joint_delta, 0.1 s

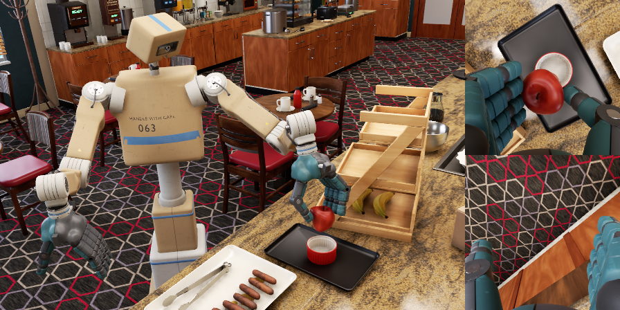R joints 55 16 61 18 -114 -81, 662 -241 1108, 0 0 -100, 0 100 0, 156, tips 0 -96 181, 43 93 184, 14 93 184, -14 93 184, -43 93 184. L joints 44 46 77 -146 106 -76, 646 514 1205, 29 17 -94, 28 -96 -9, 60, tips 0 45 180, 43 -41 183, 14 -41 183, -14 -41 183, -43 -41 183. Torso joints 690. Camera 1748 207 1915, -91 4 -41, 8 100 -6

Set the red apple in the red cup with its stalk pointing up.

L503500496499500498486t500489499i500505499m500505499r500507499l500505499
